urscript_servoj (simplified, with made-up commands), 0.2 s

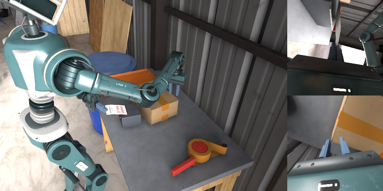R joints 59 34 -45 68 56 -102 0, 569 -304 952, 1 0 -100, -34 94 0, 30. L joints 14 34 -74 112 100 -8 10, 243 -100 884, 15 -98 -15, 1 -15 99, 0. Torso joints 454. Base. Camera -225 -926 1609, 56 61 -56, 74 -68 -1
right: servoj([1.0296, 0.5918, -0.7794, 1.1912, 0.9716, -1.7846, -0.0018])
right: rq_move(186)
left: servoj([0.2417, 0.5861, -1.2978, 1.9501, 1.7506, -0.1448, 0.1782])
left: rq_move(254)
set_torso([0.454])
set_base([0.000, 0.000, 0.0000])

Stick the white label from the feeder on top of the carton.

right: servoj([1.0309, 0.5919, -0.7799, 1.1905, 0.9724, -1.7852, -0.0064])
left: servoj([0.5426, 0.6343, -1.6173, 2.0361, 1.8367, 0.0963, 0.2616])
left: rq_move(255)
set_base([0.000, 0.000, -0.0002])
